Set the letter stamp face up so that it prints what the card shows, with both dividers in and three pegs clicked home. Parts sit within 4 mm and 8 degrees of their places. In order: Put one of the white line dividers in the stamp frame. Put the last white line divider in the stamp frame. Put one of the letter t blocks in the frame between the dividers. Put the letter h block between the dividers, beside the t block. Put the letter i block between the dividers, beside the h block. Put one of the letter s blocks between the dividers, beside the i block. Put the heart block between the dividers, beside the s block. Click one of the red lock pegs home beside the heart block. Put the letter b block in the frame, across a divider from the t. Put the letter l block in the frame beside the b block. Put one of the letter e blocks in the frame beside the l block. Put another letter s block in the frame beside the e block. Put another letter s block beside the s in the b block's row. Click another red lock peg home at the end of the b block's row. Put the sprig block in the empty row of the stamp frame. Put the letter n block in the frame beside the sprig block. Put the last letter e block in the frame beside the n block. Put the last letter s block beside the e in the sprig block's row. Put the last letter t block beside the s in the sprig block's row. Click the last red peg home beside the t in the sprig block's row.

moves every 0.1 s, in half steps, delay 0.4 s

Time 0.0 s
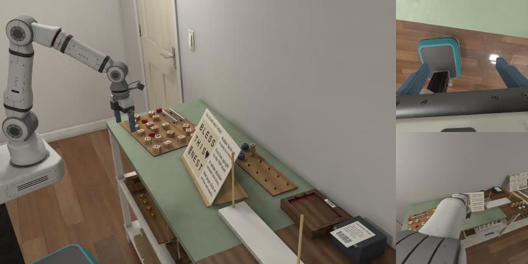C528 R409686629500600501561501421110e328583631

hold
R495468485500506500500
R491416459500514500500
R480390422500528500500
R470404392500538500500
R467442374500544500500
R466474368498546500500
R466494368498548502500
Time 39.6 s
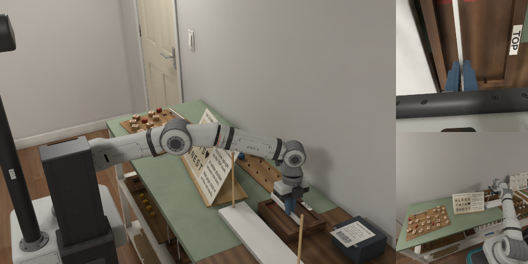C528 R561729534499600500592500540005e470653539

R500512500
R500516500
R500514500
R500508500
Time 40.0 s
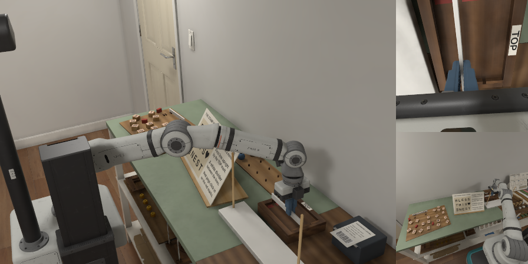C528 R561729534500600500592500540005e470654539

R500506502
hold
hold
R502504502
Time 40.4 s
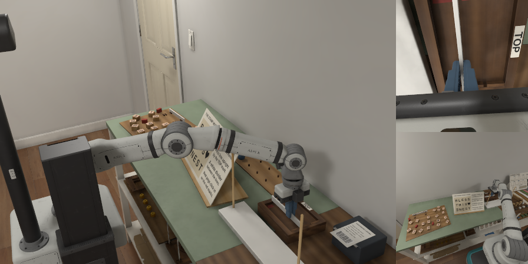C528 R561732534500600500592500540005e470656539

hold
hold
hold
R500500498
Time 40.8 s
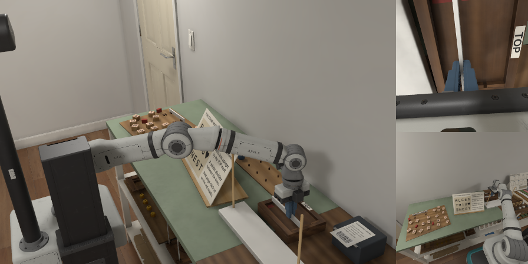C528 R561732534500600500592500540005e470656539

hold
R500502498
hold
R498500500
hold
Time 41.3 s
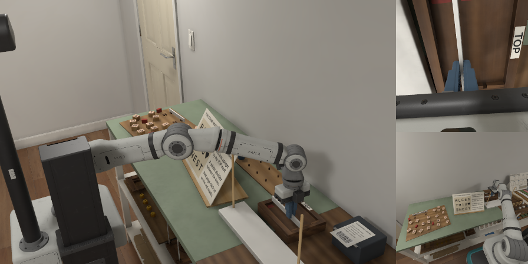C528 R561732534499600501592500540005e471657539

hold
R498500500
R498504500
R498510500
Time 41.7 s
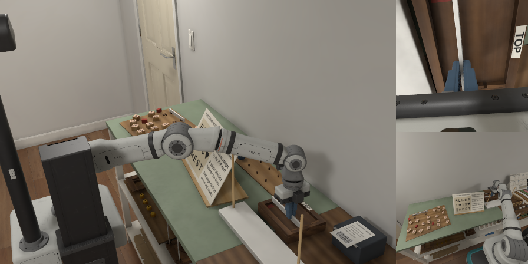C528 R561733534500600500592500540005e470656539

R500514500500500500500
R500510498
hold
hold
R498500500500500500515
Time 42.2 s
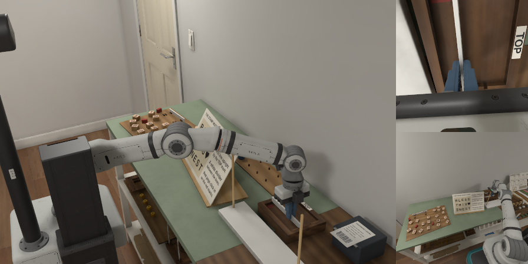C528 R561734534500600500592500540005e470656539

hold
hold
R500498500
hold
R500480500
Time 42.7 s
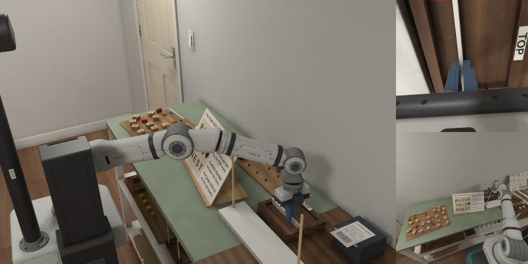C528 R561735534500600500592500540005e471657539

R500454502
R495434515
R484432537
R474438568500498500500
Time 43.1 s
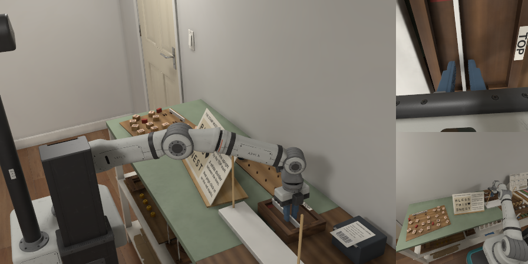C528 R561735534500600500592500540020e471657539

R464446594
R458446607500498500500
R457436611500496500500
R459428611
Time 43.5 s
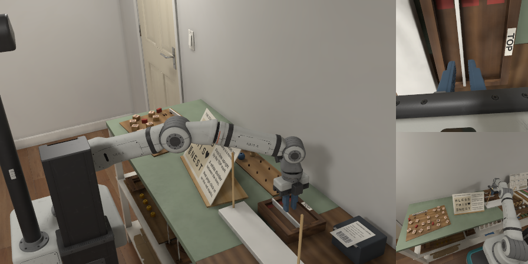C528 R561726536500600501592500540020e469649541

R459426611
R457426609500498502500
R457426609500496502500
R459426609
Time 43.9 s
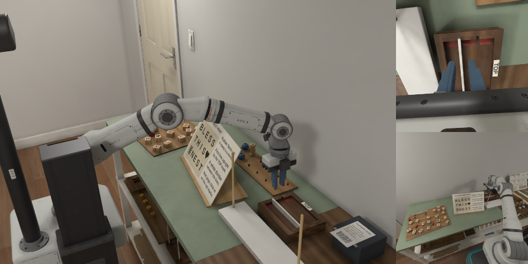C528 R552713557500600500591500541020e462633551

R459428609500498500500
R457428609500498500500
R457426609
R464438594500498500500
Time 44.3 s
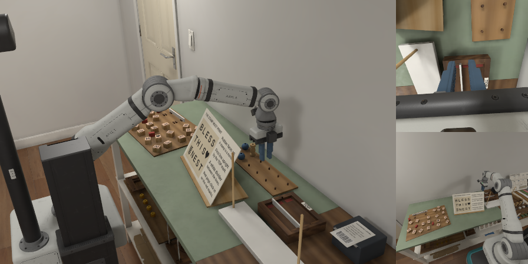C528 R544698579500600500590500543020e454623561

R474454570
R486476537500498502500
R495490515
hold
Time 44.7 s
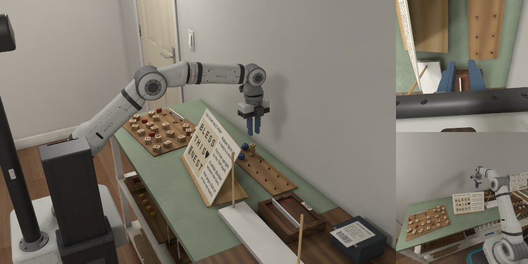C528 R535683601500600500590500544020e448618571

hold
hold
B501500500
B505500500
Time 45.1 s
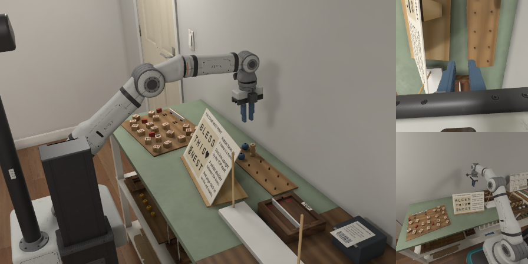C528 R532676611500600500589500545020e446618575

B512500500
B521500500
B529500500
B536500500
B543500499
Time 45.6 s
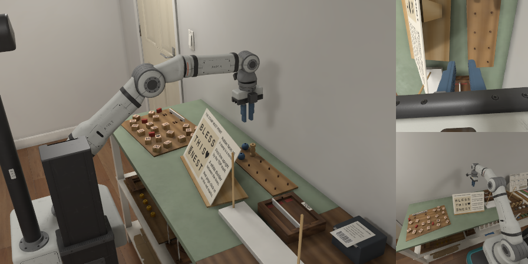C528 R531677612500600500589500546020e446618576

B549500499
B553500499
B557500499
B560500499
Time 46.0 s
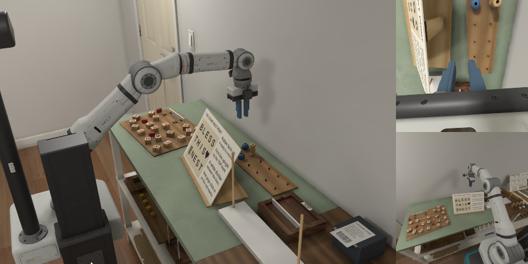C528 R527677622500600500589500546020e441618586

B561500498
B560500498
B559500498
B557499498
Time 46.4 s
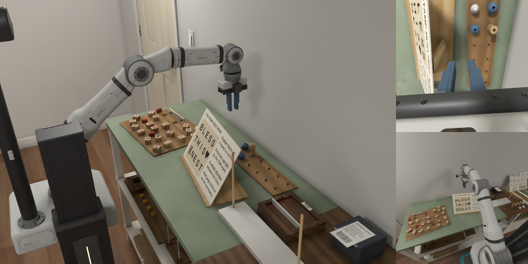C528 R518677641500600500589500546020e433618605

R500498500 B553499497
B548499498
B542499499
B535499499
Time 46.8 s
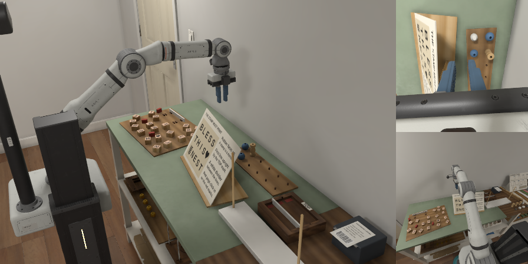C528 R510677660500600500589500546020e423618627

B527499499
B519499500
B511499501
hold
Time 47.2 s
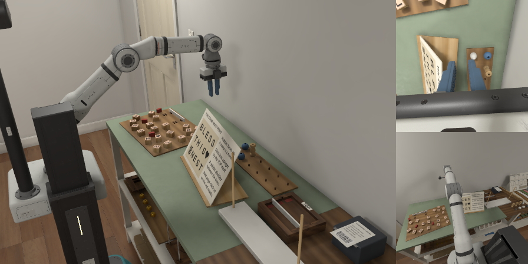C528 R501676680500600500589500545020e415618645

hold
hold
hold
hold
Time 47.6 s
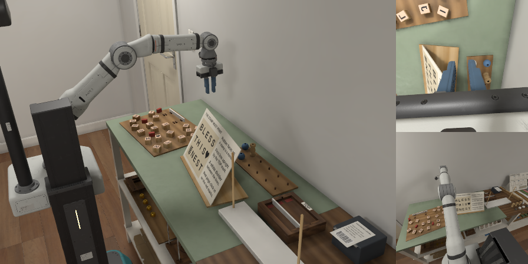C528 R497676688500600500589500545020e412618652

R487514521 B500500500
R475530543500498500500
R457550577
R448564593500496500500
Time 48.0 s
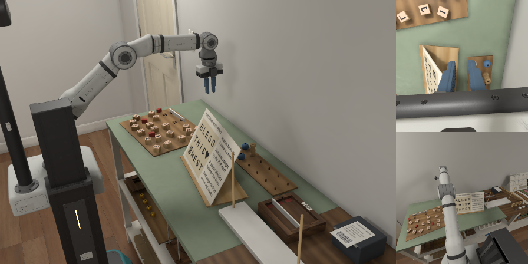C528 R497676688500600500589500545020e412618653

R441572604
R440572606500496500500
R440570606
R440570604502496500500
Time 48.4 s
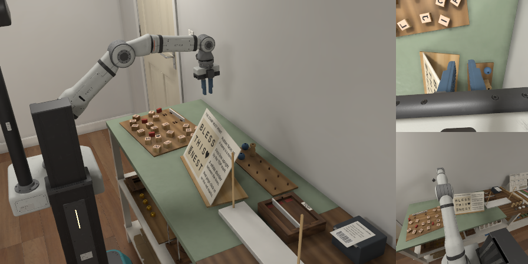C528 R493682696500600500589500546020e409617656

R440572604502496500500
R440572604502496500500
R441572604500496500500
R441570604500496500500
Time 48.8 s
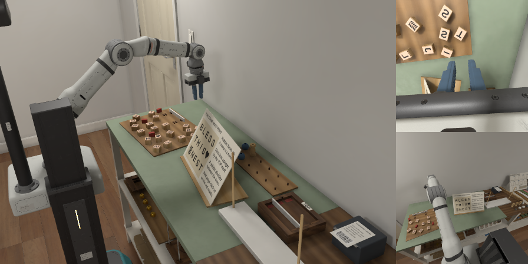C528 R481696717500600499588501548020e405619667

R440560604502496500500
R441552602
R454550581502498500500
R468554557500498500500
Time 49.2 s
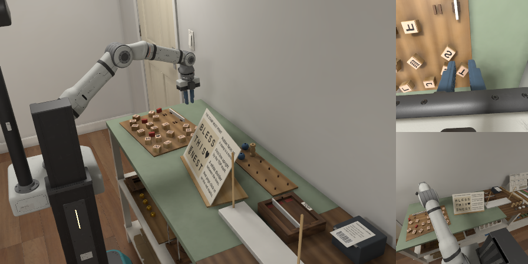C528 R469711738500600500587500550020e402626679

R485546529
R494534511
R500518500
hold
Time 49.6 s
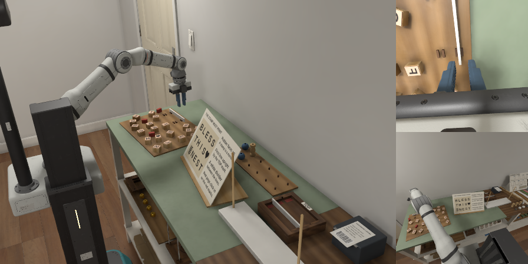C528 R457723758500600500586500552020e399637691

hold
hold
R495514497
R491528496
